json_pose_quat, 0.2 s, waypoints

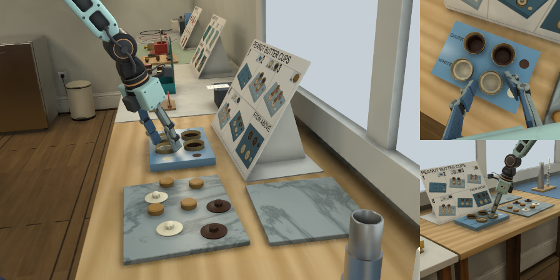R 528 126 52, 35 10 -93, 30 -95 0, 69. Camera 149 -833 436, 44 82 -36, 87 -49 -5
{"arm": {"position": [0.528, 0.126, 0.052], "rotation": [0.026, -0.972, -0.149, -0.182], "gripper": 0.069}}

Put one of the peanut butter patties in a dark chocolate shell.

{"arm": {"position": [0.526, 0.123, 0.073], "rotation": [0.029, -0.972, -0.144, -0.182]}}
